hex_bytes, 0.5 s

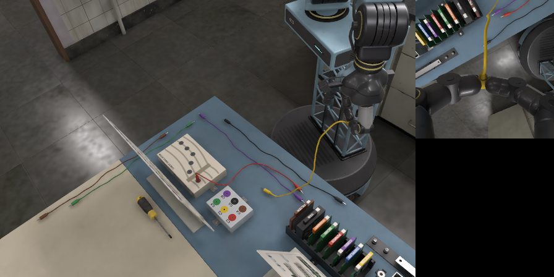R 263 742 628, -5 100 -3, -10 2 99, 4, tips 0 -16 158, 30 94 176, 0 11 161, -30 96 176. Base. Camera 1157, -10 77 63, 99 13 0

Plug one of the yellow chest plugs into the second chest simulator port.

74C8BF7E57F48537BCFFF800800800800800800800800800800800800800800800
